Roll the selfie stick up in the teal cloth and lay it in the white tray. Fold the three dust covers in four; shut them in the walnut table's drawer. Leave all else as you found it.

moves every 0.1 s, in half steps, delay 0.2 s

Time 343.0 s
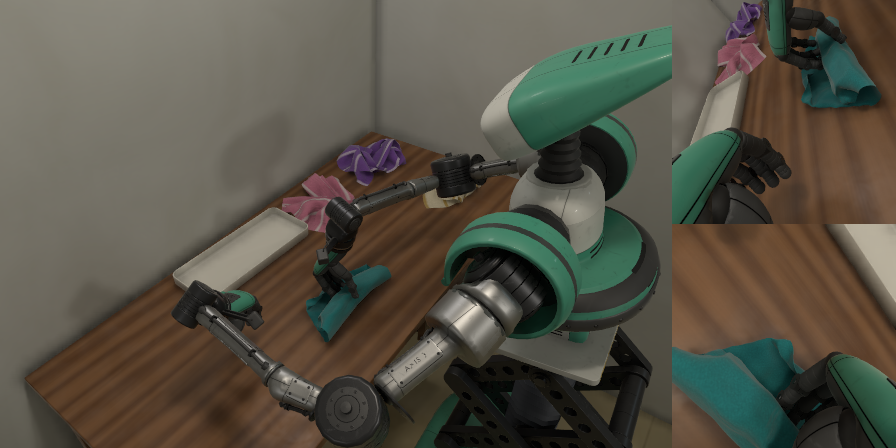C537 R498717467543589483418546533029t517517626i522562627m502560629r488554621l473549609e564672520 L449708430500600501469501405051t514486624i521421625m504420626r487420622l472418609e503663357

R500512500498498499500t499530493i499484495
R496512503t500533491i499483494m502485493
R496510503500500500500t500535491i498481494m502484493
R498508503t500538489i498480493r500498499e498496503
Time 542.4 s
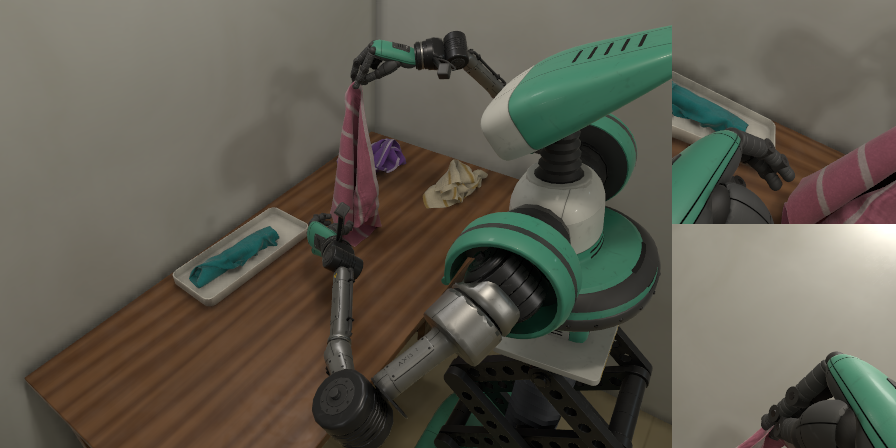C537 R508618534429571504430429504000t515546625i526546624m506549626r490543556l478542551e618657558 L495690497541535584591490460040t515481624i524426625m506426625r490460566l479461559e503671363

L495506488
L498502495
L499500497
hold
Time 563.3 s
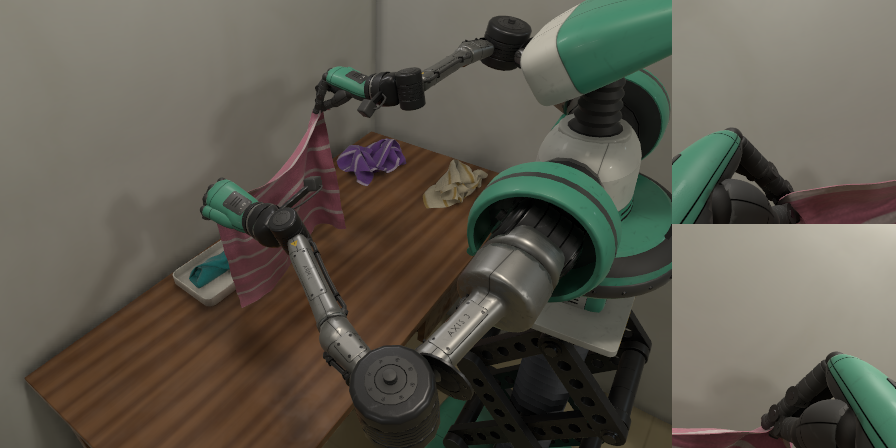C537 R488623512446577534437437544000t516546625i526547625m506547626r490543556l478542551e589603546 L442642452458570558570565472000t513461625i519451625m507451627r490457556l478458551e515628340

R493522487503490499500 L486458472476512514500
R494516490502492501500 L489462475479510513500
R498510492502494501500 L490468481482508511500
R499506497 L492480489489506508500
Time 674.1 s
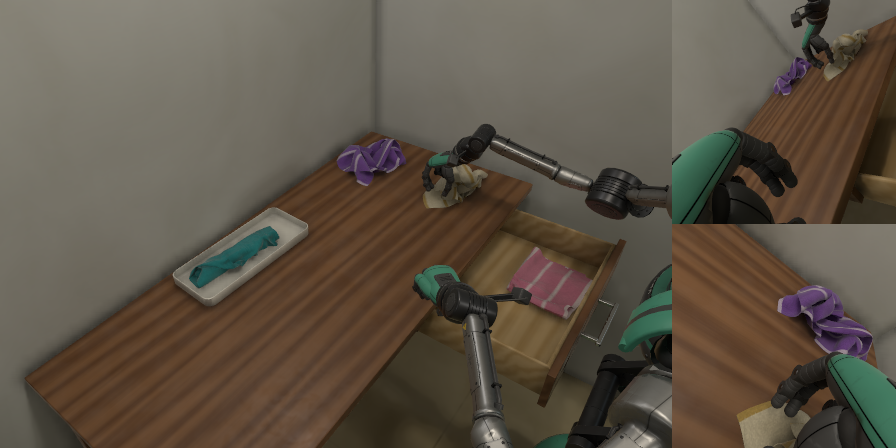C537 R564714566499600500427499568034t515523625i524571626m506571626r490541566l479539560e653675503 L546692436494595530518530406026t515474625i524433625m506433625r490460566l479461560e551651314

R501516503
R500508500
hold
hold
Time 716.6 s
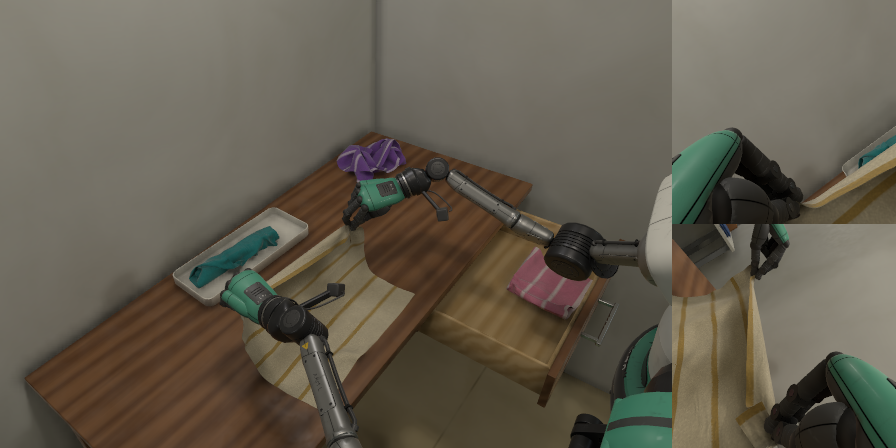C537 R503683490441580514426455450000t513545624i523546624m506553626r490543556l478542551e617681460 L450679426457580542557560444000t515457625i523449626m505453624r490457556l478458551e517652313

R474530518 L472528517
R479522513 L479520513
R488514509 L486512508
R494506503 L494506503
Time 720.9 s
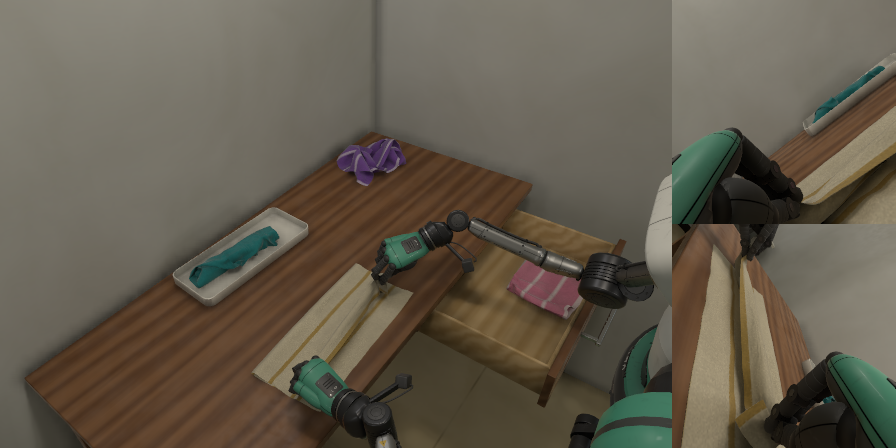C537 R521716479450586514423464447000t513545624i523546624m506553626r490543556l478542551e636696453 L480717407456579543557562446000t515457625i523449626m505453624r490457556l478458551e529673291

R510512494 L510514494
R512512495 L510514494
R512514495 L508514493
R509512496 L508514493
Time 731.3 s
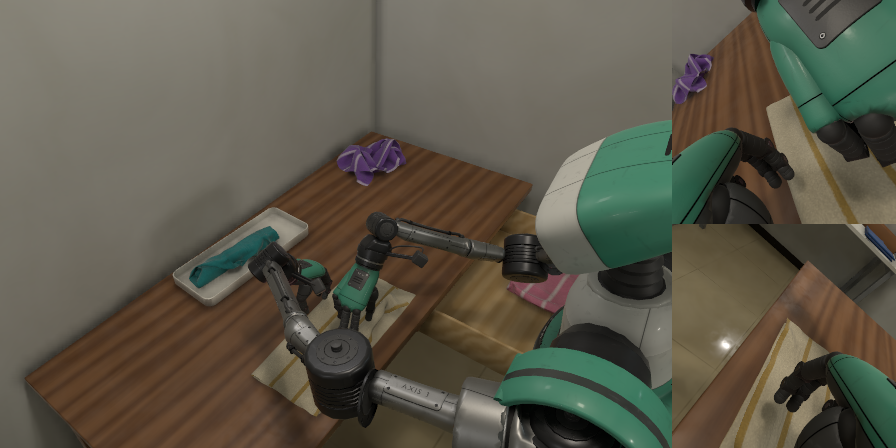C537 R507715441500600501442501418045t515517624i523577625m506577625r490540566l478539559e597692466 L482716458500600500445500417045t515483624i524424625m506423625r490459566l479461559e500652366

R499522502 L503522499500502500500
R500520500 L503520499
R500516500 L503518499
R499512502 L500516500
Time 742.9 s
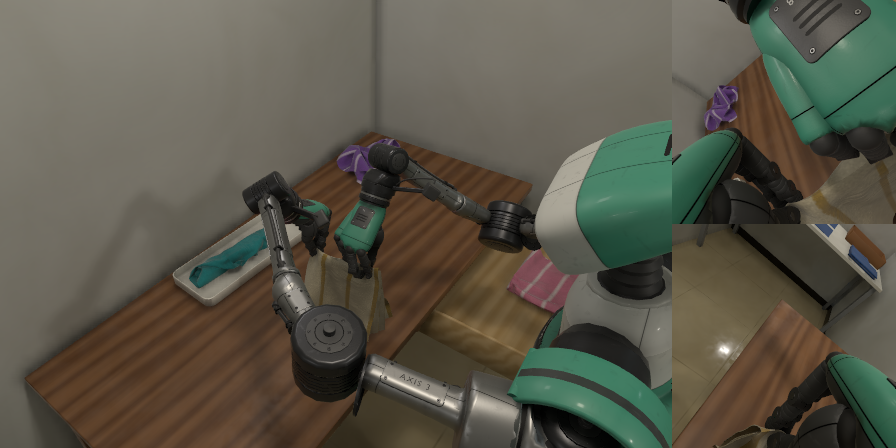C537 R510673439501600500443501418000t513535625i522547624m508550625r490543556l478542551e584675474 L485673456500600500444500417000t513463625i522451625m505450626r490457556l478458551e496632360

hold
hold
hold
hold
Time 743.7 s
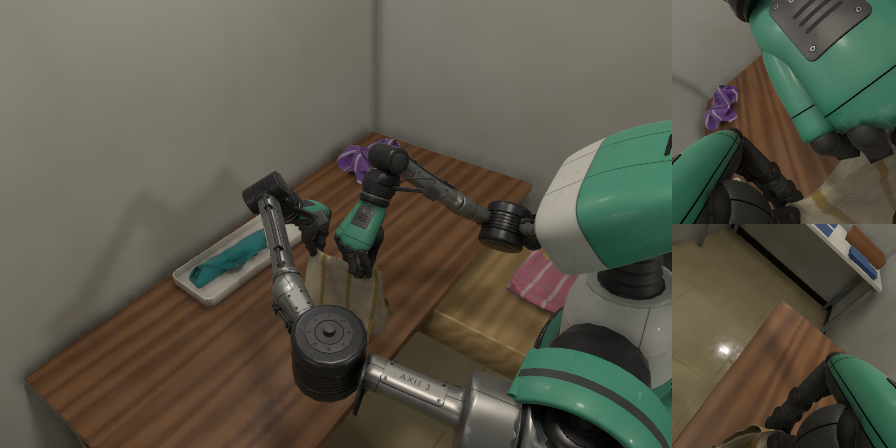C537 R510672439501600500443501418000t513535625i522547624m508550625r490543556l478542551e584675473 L485673456500600500444500417000t513463625i522451625m505450626r490457556l478458551e496632360

hold
hold
hold
hold
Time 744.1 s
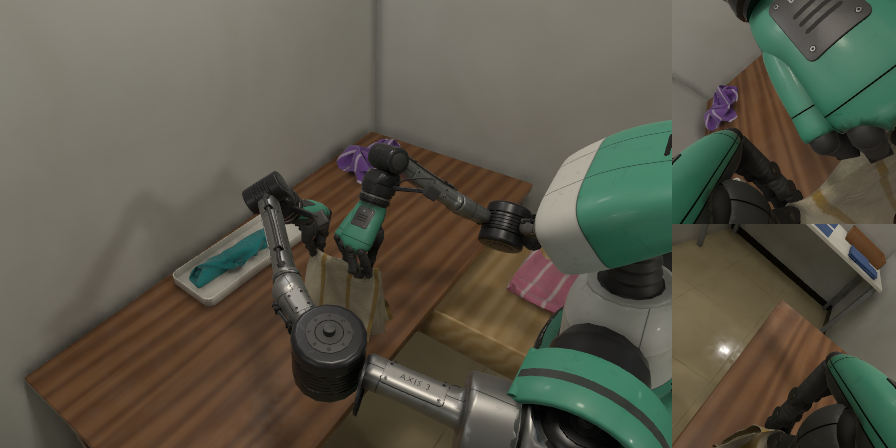C537 R510672439501600500443501418000t513535625i522547624m508550625r490543556l478542551e584675473 L485673456500600500444500417000t513463625i522451625m505450626r490457556l478458551e496632360

hold
hold
B496500500
B485500500
B469500500
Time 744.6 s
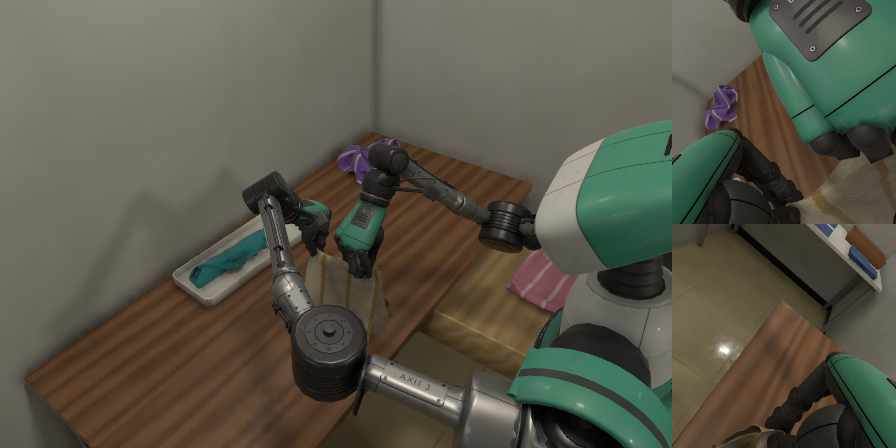C537 R510672439501600500443501418000t513535625i522547624m508550625r490543556l478542551e584675473 L485673456500600500444500417000t513463625i522451625m505450626r490457556l478458551e496632360

R510494494501500503500 B457500500
B454500500
B460500500
B474500500
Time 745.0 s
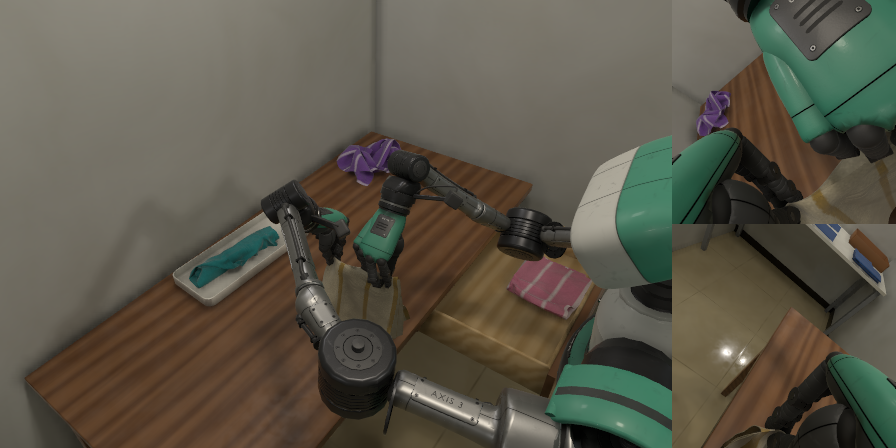C537 R521673431501600500443500418000t513535625i522547624m508550625r490543556l478542551e594675467 L497674448500600500443500417000t513463625i522451625m505450626r490457556l478458551e505632353

B490498499
B500491492
B502479480
B500466468
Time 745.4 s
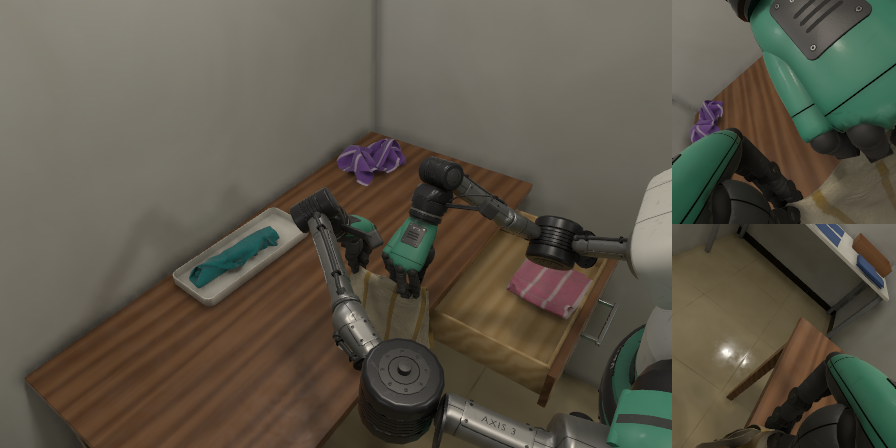C537 R530673427500600500442501419000t513535625i522547624m508550625r490543556l478542551e606675462 L506673444500600501443500418000t513463625i522451625m505450626r490457556l478458551e516632348

B498455460
B497448454
B497446451
B497447451
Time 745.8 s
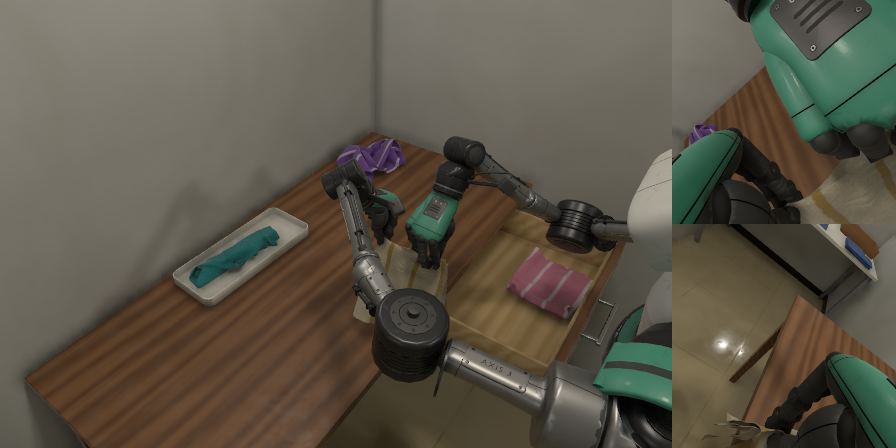C537 R547672449501600500434500425000t513535625i522547624m508550625r490543556l478542551e621675473 L524673468500600500435500424000t513463625i522451625m505450626r490457556l478458551e522632367

B498452455
B499460463
B499471473
B499483484
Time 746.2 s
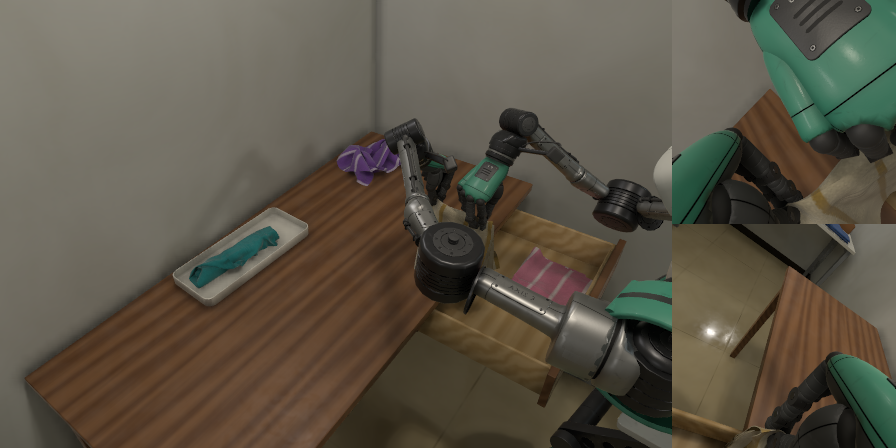C537 R575673477500600500424500435000t513535625i522547624m508550625r490543556l478542551e652675490 L555674500500600500425500434000t513463625i522451625m505450626r490457556l478458551e539632400

hold
hold
hold
hold
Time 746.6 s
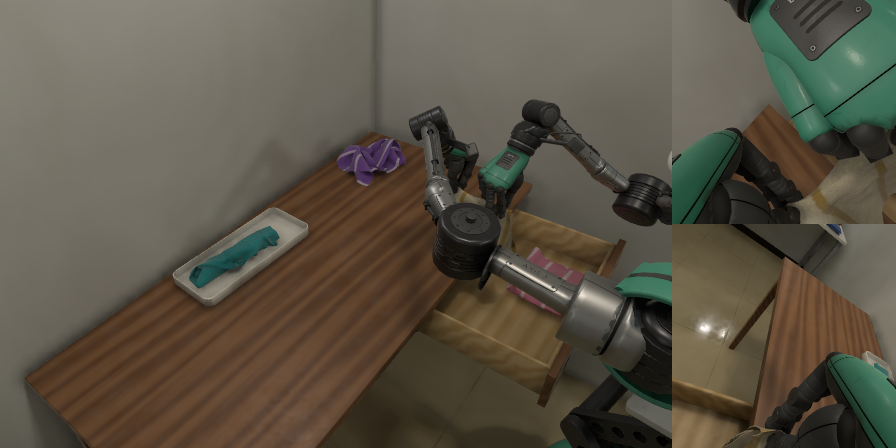C537 R583672484500600500422500438000t513535625i522547624m508550625r490543556l478542551e665675495 L565673507500600500422500437000t513463625i522451625m505450626r490457556l478458551e547632412

hold
hold
hold
hold
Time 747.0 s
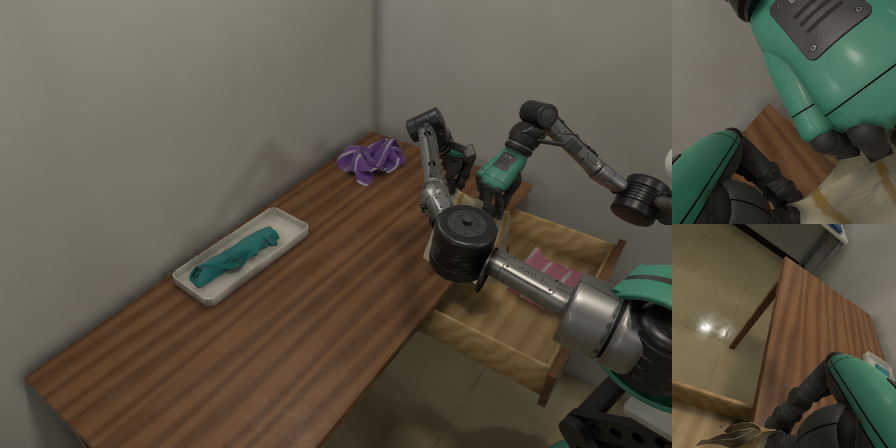C537 R583673484500600500422500438000t513535625i522547624m508550625r490543556l478542551e664675495 L564673507500600500422500437000t513463625i522451625m505450626r490457556l478458551e546632411

hold
hold
hold
hold
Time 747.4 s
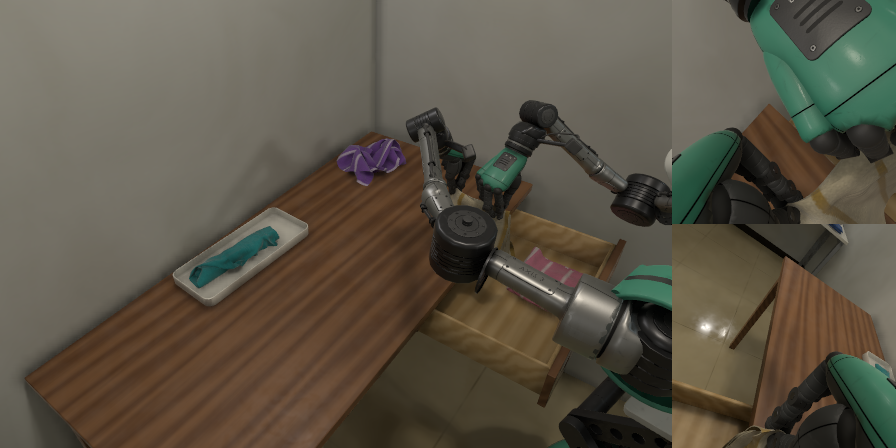C537 R582673483500600500422500438000t513535625i522547624m508550625r490543556l478542551e664675495 L564673507500600500422500437000t513463625i522451625m505450626r490457556l478458551e546632411

hold
hold
hold
hold
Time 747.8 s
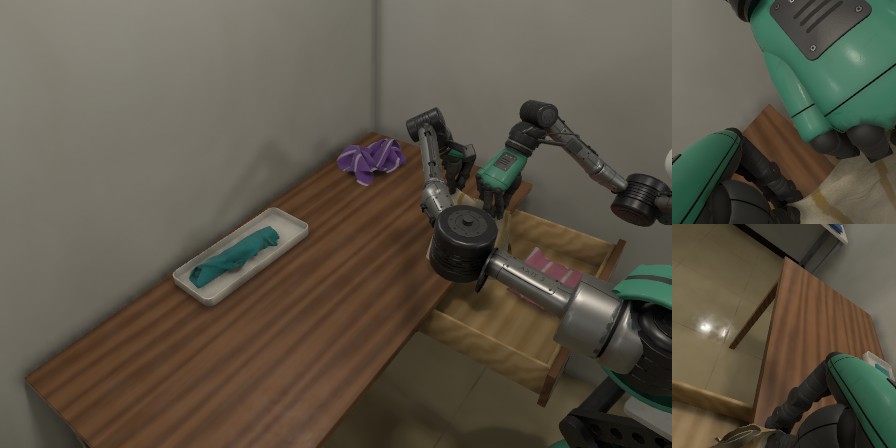C537 R583673484500600500422500438000t513535625i522547624m508550625r490543556l478542551e664675495 L564673507500600500422500437000t513463625i522451625m505450626r490457556l478458551e546632411

hold
hold
hold
hold
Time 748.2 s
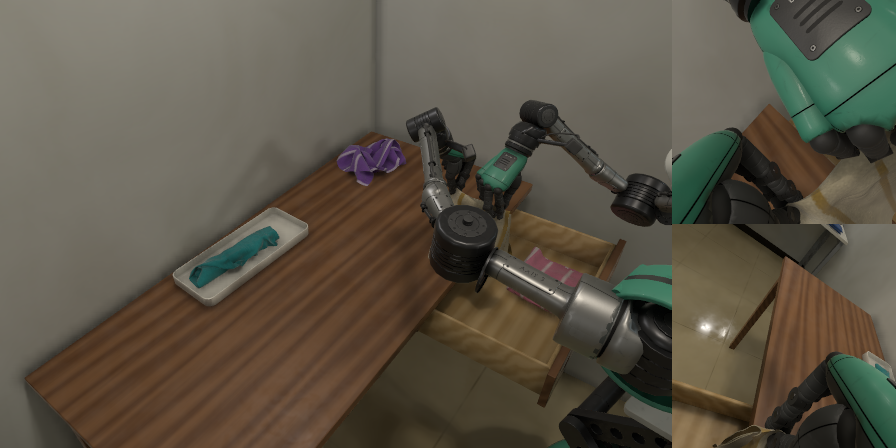C537 R583673484500600500422500438000t513535625i522547624m508550625r490543556l478542551e664675495 L564673507500600500422500437000t513463625i522451625m505450626r490457556l478458551e546632411

hold
hold
hold
hold
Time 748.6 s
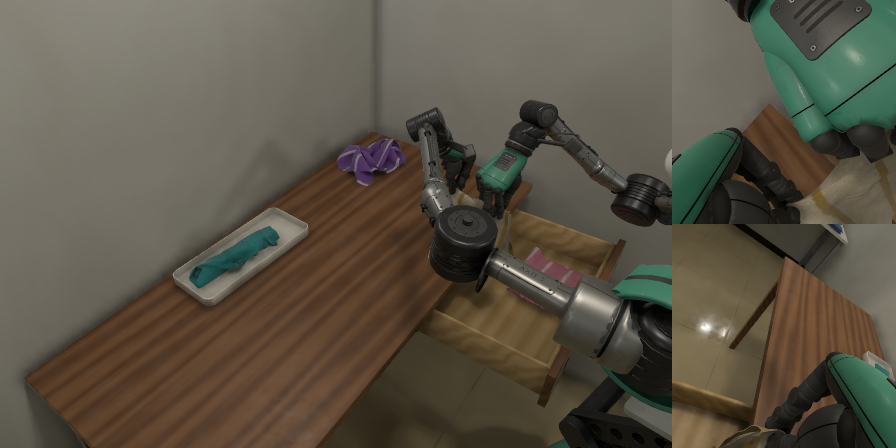C537 R583673484500600500422500438000t513535625i522547624m508550625r490543556l478542551e664675495 L564673507500600500422500437000t513463625i522451625m505450626r490457556l478458551e546632411

hold
hold
hold
hold
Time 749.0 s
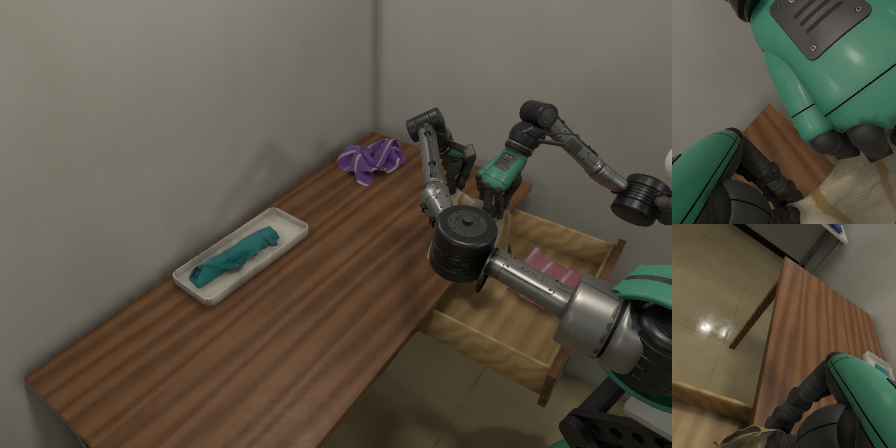C537 R583673484500600500422500438000t513535625i522547624m508550625r490543556l478542551e664675495 L564673507500600500422500437000t513463625i522451625m505450626r490457556l478458551e546632411

hold
hold
hold
hold
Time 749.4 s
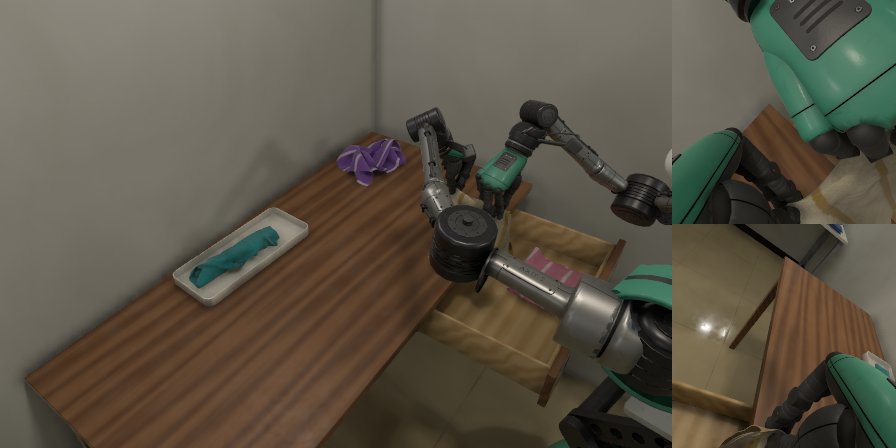C537 R583673484500600500422500438000t513535625i522547624m508550625r490543556l478542551e664675495 L564673507500600500422500437000t513463625i522451625m505450626r490457556l478458551e546632411

hold
hold
hold
Ri497487494
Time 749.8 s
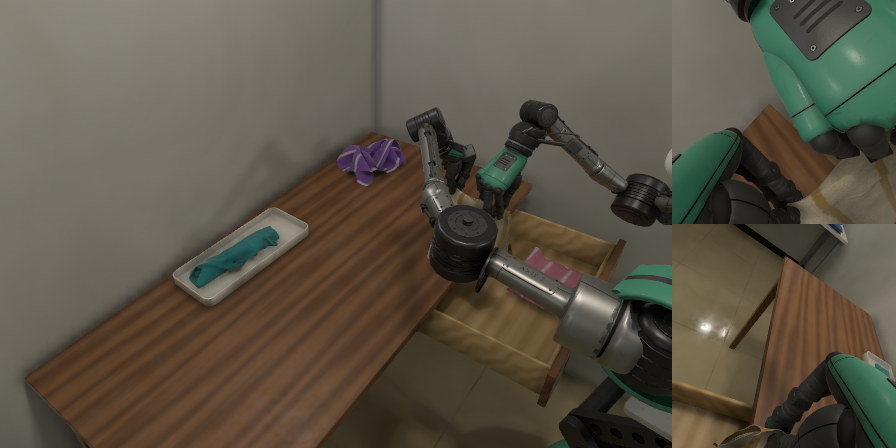C537 R583673484500600500422500438000t513535625i522547624m508550625r490543556l478542551e664675495 L564673507500600500422500437000t513463625i522451625m505450626r490457556l478458551e546632411

hold
hold
Rt506533486
hold
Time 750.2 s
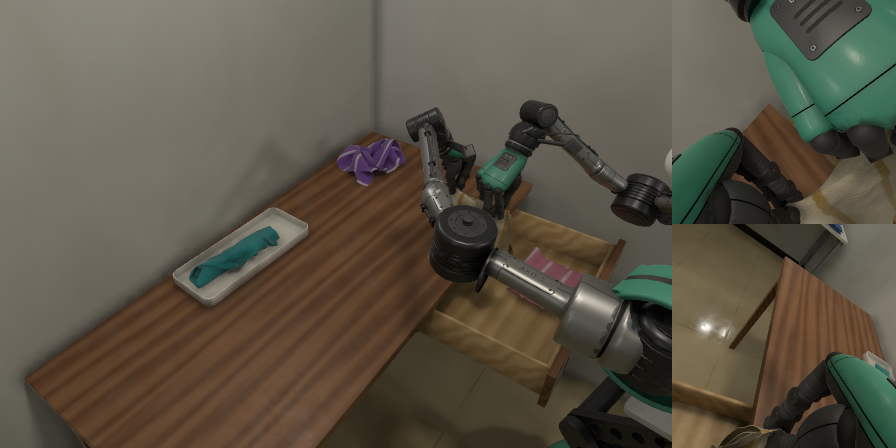C537 R583673484500600500422500438000t513536625i523546624m508550626r490543556l478542551e664675495 L564673507500600500422500437000t513463625i522451625m505450626r490457556l478458551e546632411

Ri496489495
hold
Ri496487494
hold
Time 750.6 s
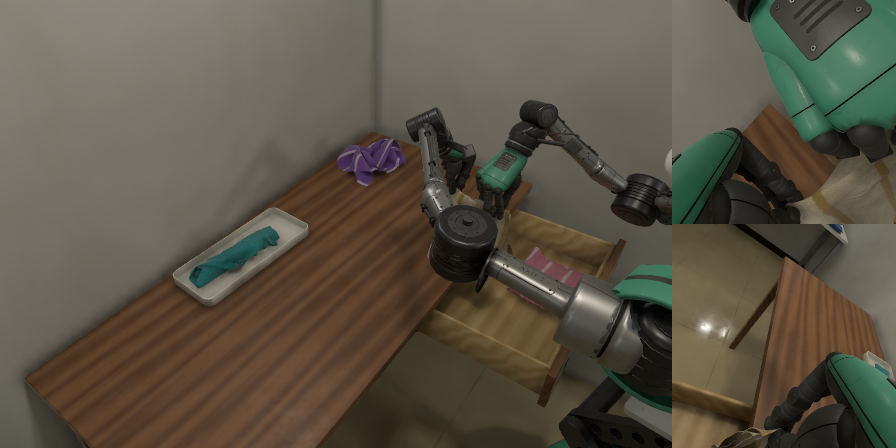C537 R583673484500600500422500438000t512537625i521547625m508550626r490543556l478542551e664675495 L564673507500600500422500437000t513463625i522451625m505450626r490457556l478458551e546632411

hold
Ri496488494
hold
hold
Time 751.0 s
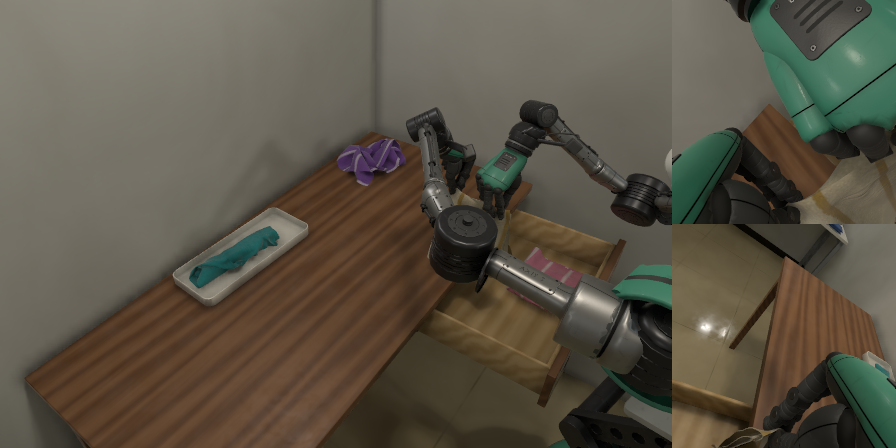C537 R583673484500600500422500438000t512537625i524546624m508551626r490543556l478542551e664675495 L564673507500600500422500437000t513463625i522451625m505450626r490457556l478458551e546632411

hold
hold
hold
hold
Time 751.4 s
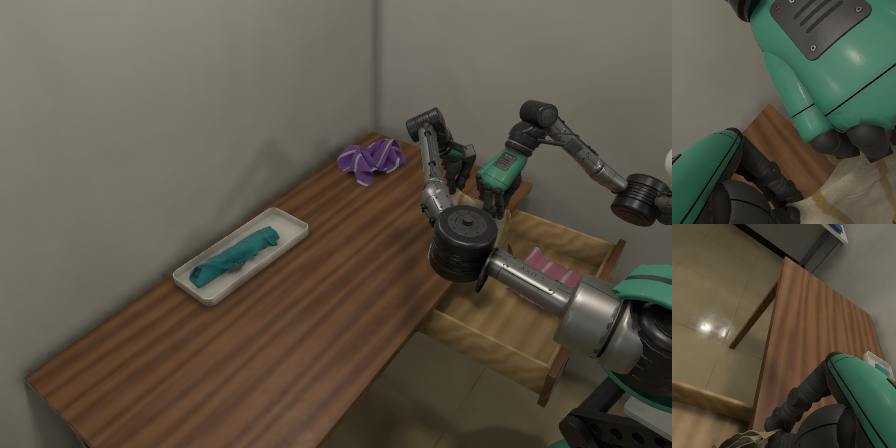C537 R583673484500600500422500438000t512537625i522546624m508550626r490543556l478542551e664675495 L564673507500600500422500437000t513463625i522451625m505450626r490457556l478458551e546632411

hold
hold
hold
hold
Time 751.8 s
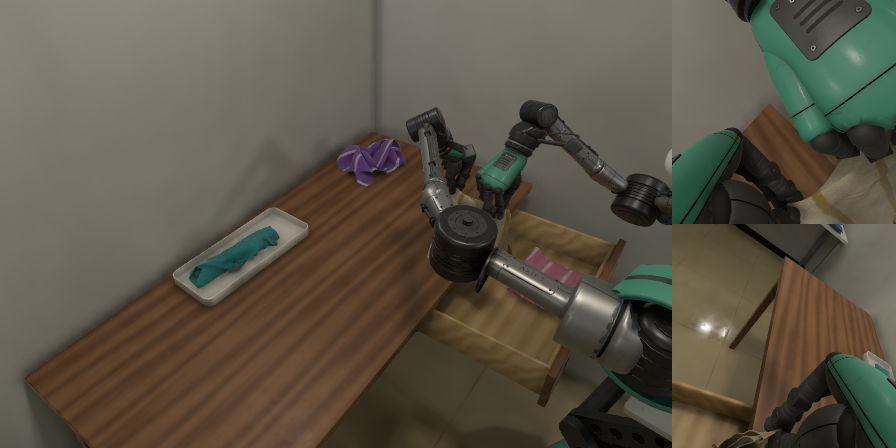C537 R583673484500600500422500438000t512537625i522546624m508550626r490543556l478542551e664675495 L564673507500600500422500437000t513463625i522451625m505450626r490457556l478458551e546632411

hold
R508500493500498500500 L507500492500498500500
R520504486499496502500e523502508 L517504482499496502500
R532506479499494502500e538502514 L527506472498494503500
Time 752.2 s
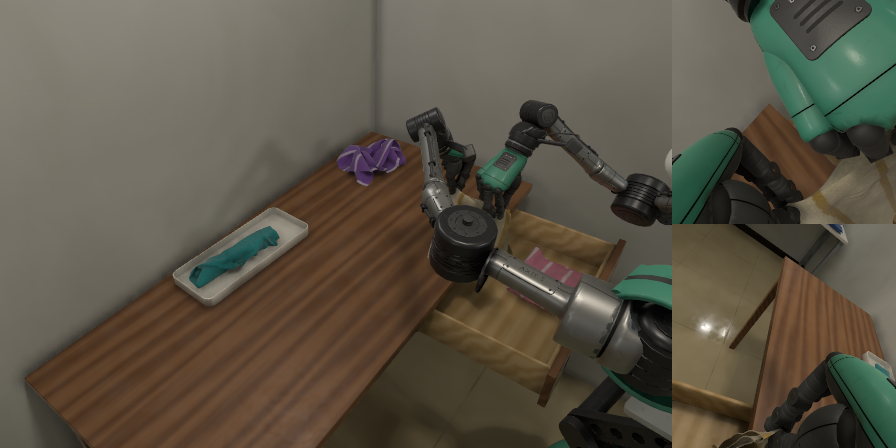C537 R583673483500600500422500438000t512537625i522546624m508550626r490543556l478542551e664675495 L564673507500600500423500437000t513463625i522451625m505450626r490457556l478458551e546632411

R541506472499490502500e539508508 L533506466496492503500
R545508468497490501500 L538508462496490503500
R545508468496490503500 L539510460496490503500
R545508468496490503500 L540510458496490503500
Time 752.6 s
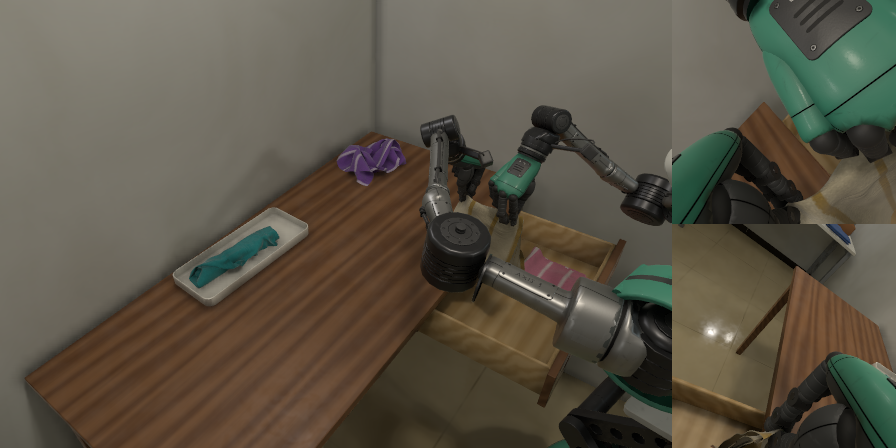C537 R590674478499600499426499433000t512537625i522546624m508550626r490543556l478542551e671676497 L570675500498600498426497433000t513463625i522451625m505450626r490457556l478458551e542631405

R545508468497488501500 L539508460496490503500
R545510468497488501500 L539510460496490503500e490482474
R546508466497490501500 L539510460496490503500e492482477
R545510468497490501500 L538510462496490503500e494482478
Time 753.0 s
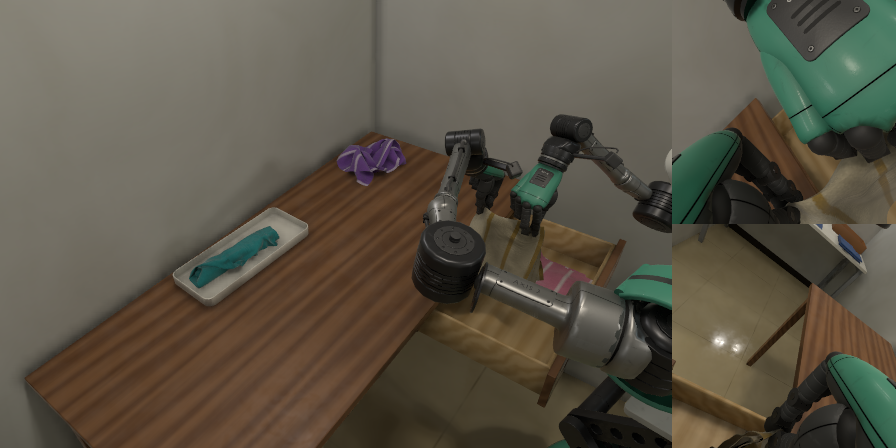C537 R600676471497600497431496427000t512537625i522546624m508550626r490543556l478542551e678680496 L578677491496600496432494427000t513463625i522451625m505450626r490457556l478458551e538629398

R543512469496490503500 L537512463496490503500
R535518474495492504500 L530518467493492505500
R528528479494492503500 L524526474490494506500
R517540486493496505500 L513538485488496509500
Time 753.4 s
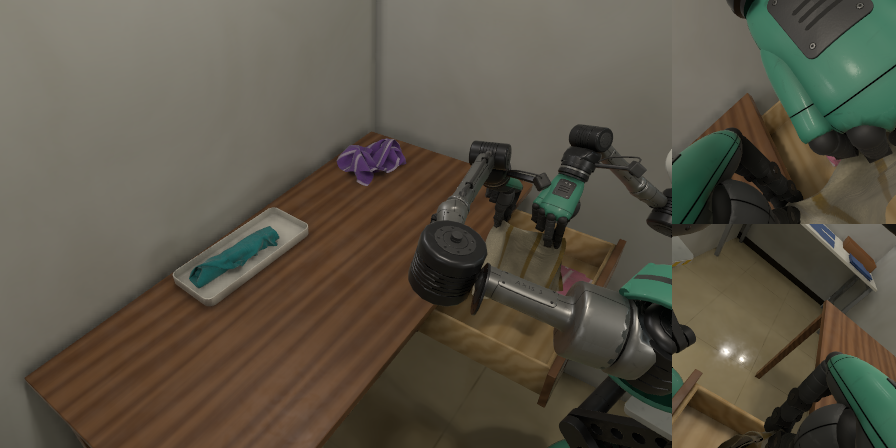C537 R610679463495600495437493422000t512537625i522546624m508550626r490543556l478542551e689685493 L587680482493599491438489422000t513463625i522451625m505450626r490457556l478458551e537625393

R507548492490498506500 L504550493487498511500
R500554496489500508500 L500556496484500512500
R497556496489500508500 L499556497484500512500e515506534
R497556496489500508500 L497554496484500512500e516502532
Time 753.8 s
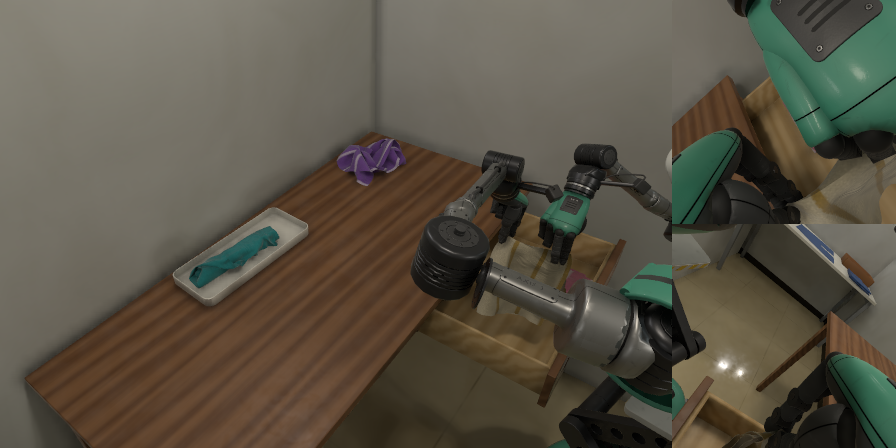C537 R612688461491599488440486422000t512537625i522546624m508550626r490543556l478542551e696689489 L588689479487598483441479422000t513463625i522451625m505450626r490457556l478458551e538625396

R497552494491500508500 L496550495485500510500
R492542489492500507500 L493542492488500509500
R488534484495500504500 L489534487491500508500
R486526480496500503500 L486528480494500506500
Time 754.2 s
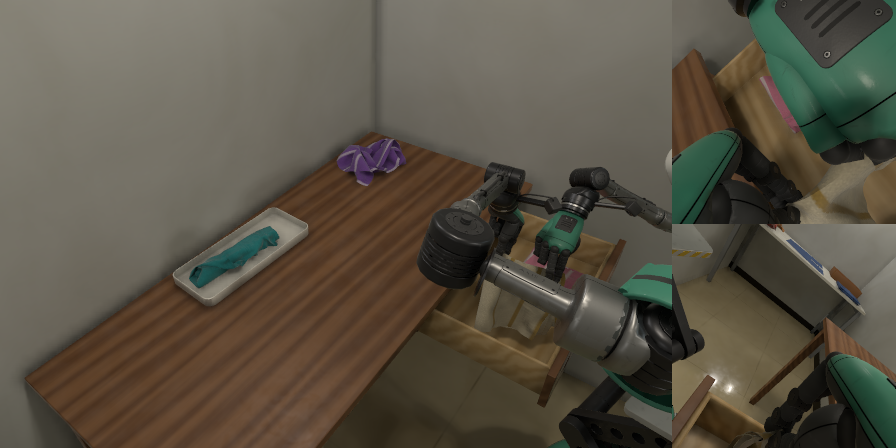C537 R611699460485597481441476423000t512537625i522546624m508550626r490543556l478542551e703694482 L587700478479594472443465426000t513462625i522451625m505450626r490457556l478458551e541627403

R483520477496500503500 L485522478495500504500
R483518477 L483518477
R482518479499500502500 L482516479496500503500
R486516480499500502500 L486514480496500503500
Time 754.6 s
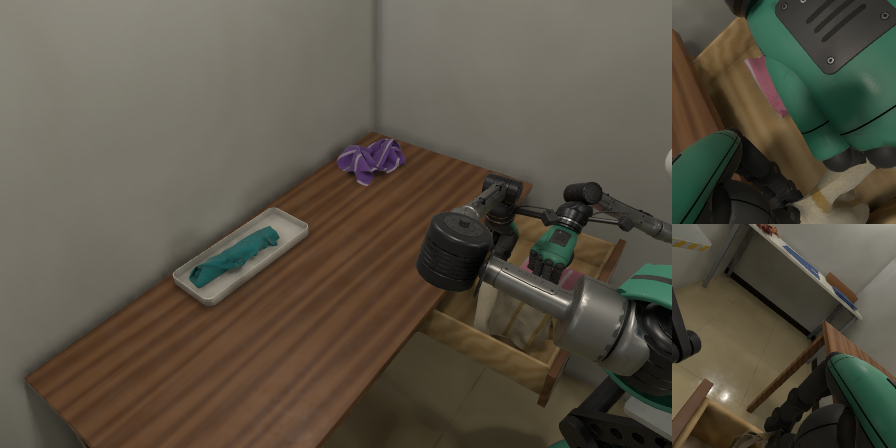C537 R607705455484596478441472424000t512536625i522546624m508550626r490543556l478542551e703697479 L584706473475591467444459428000t513462625i522451625m505450626r490457556l478458551e541628403

R490512485499500502500 L488512484496500503500
R492506489 L492508491
R497502494 L496504495
R499500497
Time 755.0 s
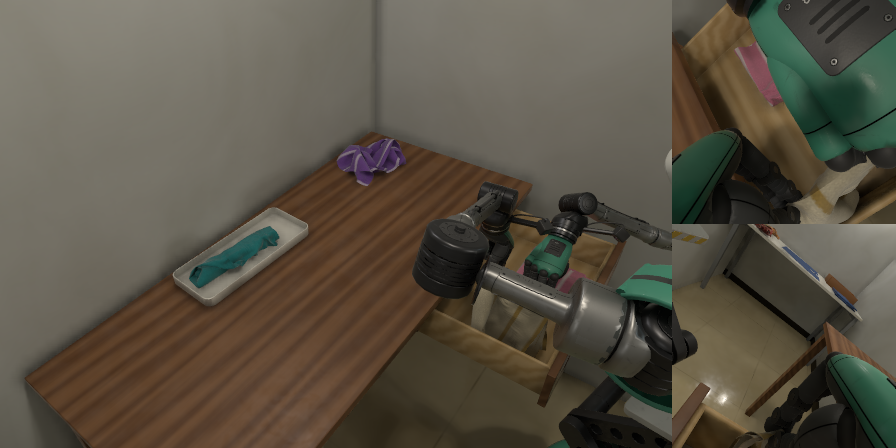C537 R604708452483596477442471424000t512536625i522546624m508550626r490543556l478542551e701699477 L581709470474590465445456429000t513462625i522451625m505450626r490457556l478458551e540629400

hold
hold
hold
hold
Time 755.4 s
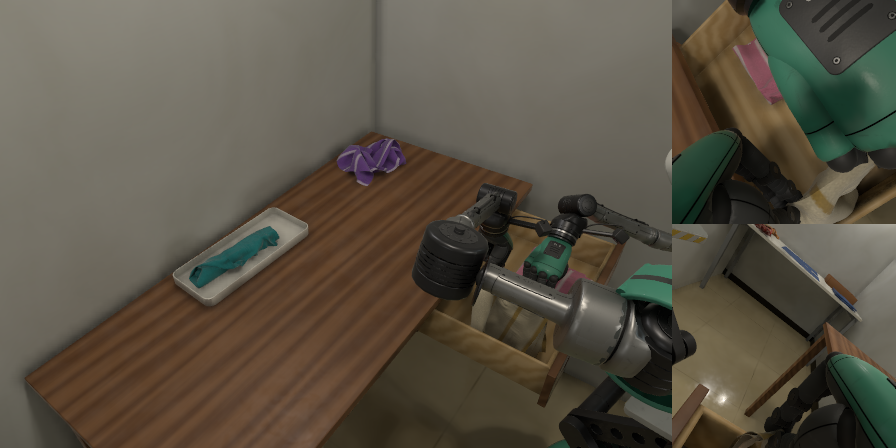C537 R604708451482596477442471424000t512536625i522546624m508550626r490543556l478542551e701699476 L581710469474590465445456429000t513462625i522451625m505450626r490457556l478458551e539630400

hold
hold
hold
hold
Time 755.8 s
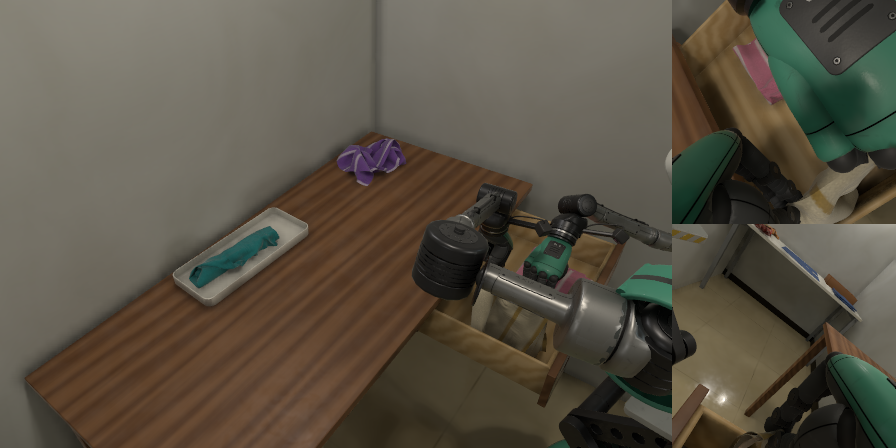C537 R604708451482596477442471424000t512536625i522546624m508550626r490543556l478542551e701699476 L581710469474590465445456429000t513462625i522451625m505450626r490457556l478458551e539630400

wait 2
R503504504 L503504504
R507510508 L507510508e506498510
R508518514 L508518514
R511522518 L511520518
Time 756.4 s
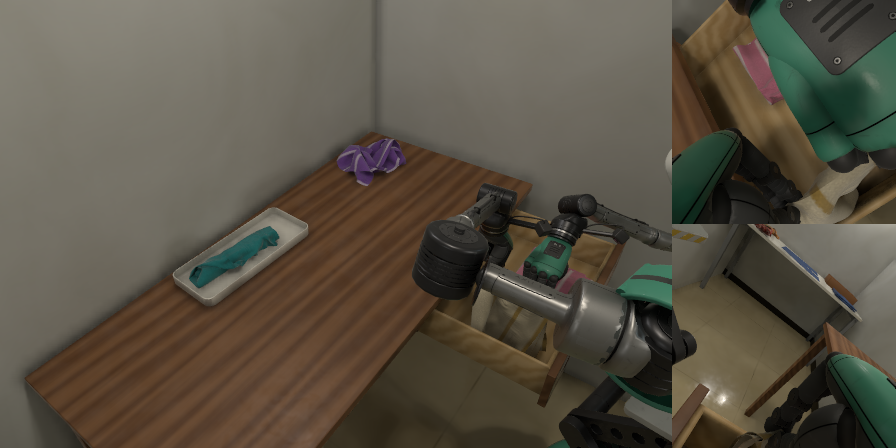C537 R604709451482596477442471424000t512536625i522546624m508550626r490543556l478542551e701699476 L581710470474590465445456429000t513462625i522451625m505450626r490457556l478458551e540630400

R514522520 L514522520
R516520520499500502500 L515520522
R517518523e518500492 L517518523
R519518524 L517518523
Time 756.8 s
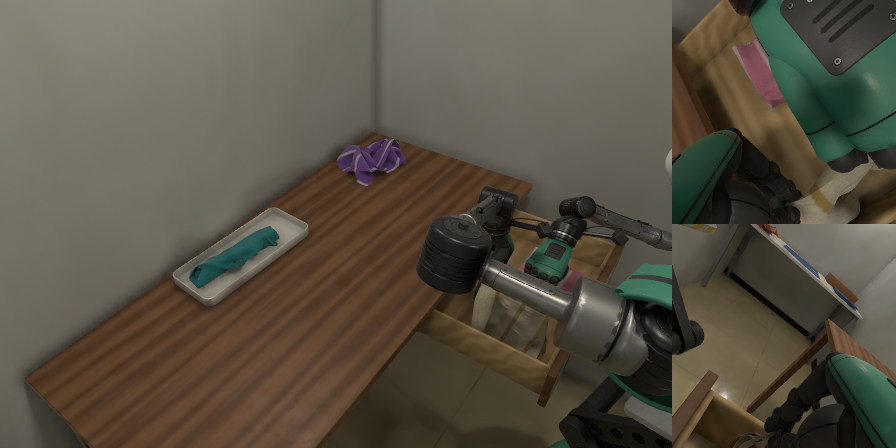C537 R607713455482596477442471424000t512536625i522546624m508550626r490543556l478542551e705698476 L583714473474590465445456429000t513462625i522451625m505450626r490457556l478458551e542632405

R519518522 L517518523
R519518524497500501500 L517518523
R519520524 L519520524
R519524524 L519522524
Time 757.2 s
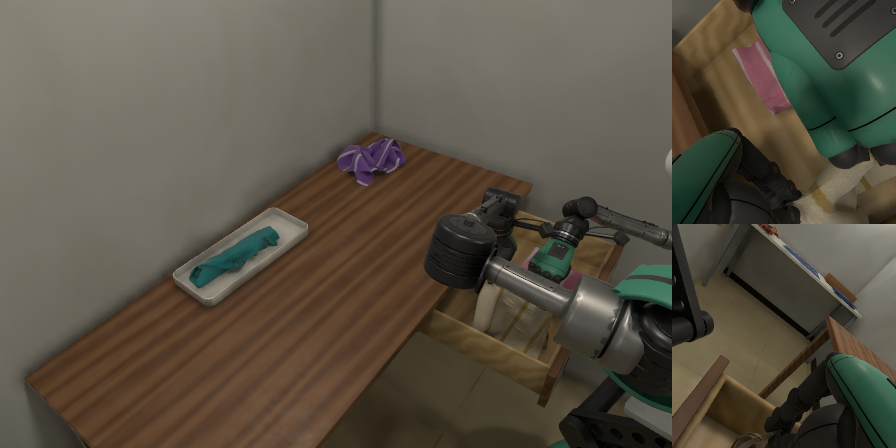C537 R611717460482595477442470424000t512536625i522546624m508550626r490543556l478542551e709698475 L587719478474590465445456429000t513462625i522451625m505450626r490457556l478458551e546635411

R519526524 L519524524
R519528524 L519528524e523514524
R520528525499500502500 L520530525503500499500e525514525
R520530525 L520528525
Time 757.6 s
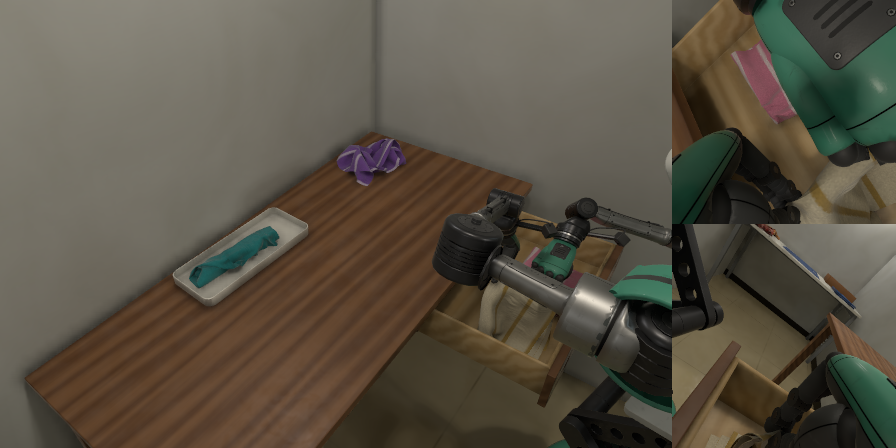C537 R615722465481595475442469425000t512536625i522546624m508550626r490543556l478542551e713697474 L591723484474590465445456429000t513462625i522451625m505450626r490457556l478458551e550639416

R519528524 L519528524
R519528524 L519528524
R516526520 L516524520503500499500
R514520517 L514520517
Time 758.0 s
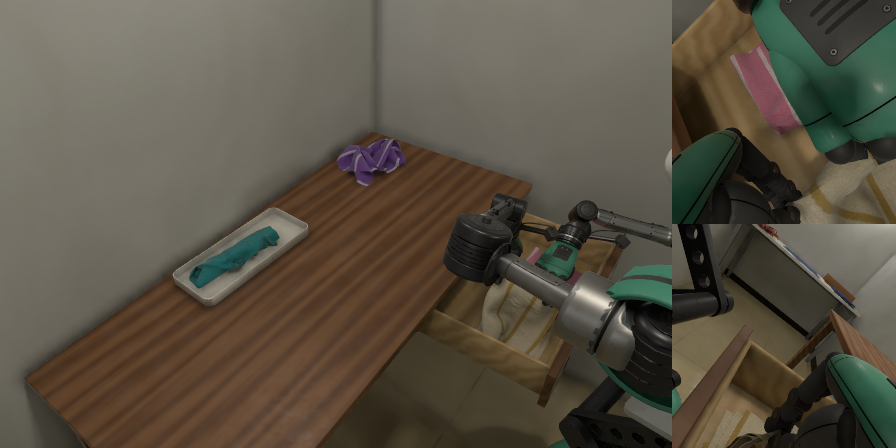C537 R619729471480595475442468425000t512536625i522546624m508550626r490543556l478542551e716696473 L595730489474590466445457428000t513462625i522451625m505450626r490457556l478458551e556643421

R508512509500500500500 L508512511
R504506505 L504506505
hold
L500500500
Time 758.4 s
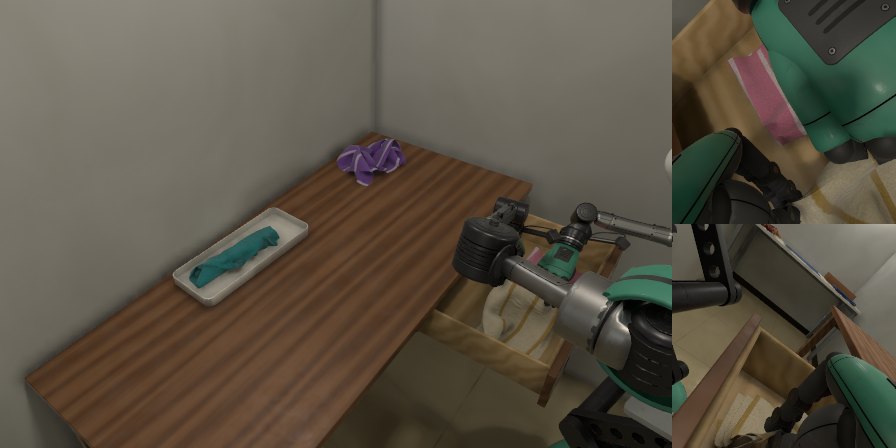C537 R622733474480595475442468425000t512536625i522546624m508550626r490543556l478542551e717696473 L598735493474591466445458428000t513462625i522451625m505450626r490457556l478458551e560647424

hold
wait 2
R504504505 L503504504
R507510508 L505508507
R508514514 L509514512
